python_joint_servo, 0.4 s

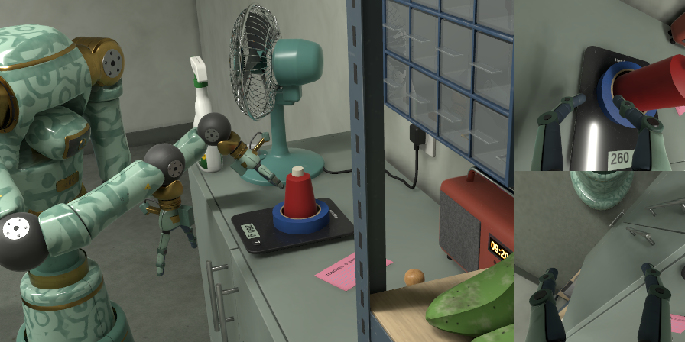R joints 57 26 -65 107 60 -105 -20, 355 -41 79, 0 0 -100, 0 100 0, 83, tips 0 -50 96, 0 49 97. L joints 4 -5 19 129 -9 -84 119, 371 286 76, 60 31 -74, 69 -66 29, 28, tips 0 20 96, 0 -19 97. Torso joints 400. Camera 1055 -875 687, -49 78 -39, 86 50 -8
right.servo_j([0.994, 0.449, -1.138, 1.869, 1.042, -1.829, -0.348])
right.gripper.move(0.083)
right.move_thumb(0.000, -0.050, 0.096)
right.move_index(0.000, 0.049, 0.097)
left.servo_j([0.070, -0.082, 0.326, 2.244, -0.154, -1.474, 2.080])
left.gripper.move(0.028)
left.move_thumb(0.000, 0.020, 0.096)
left.move_index(0.000, -0.019, 0.097)
torso.move(0.400)

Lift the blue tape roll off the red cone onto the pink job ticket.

left.servo_j([0.101, -0.077, 0.332, 2.096, -0.159, -1.358, 2.093])
left.move_index(0.000, -0.020, 0.097)
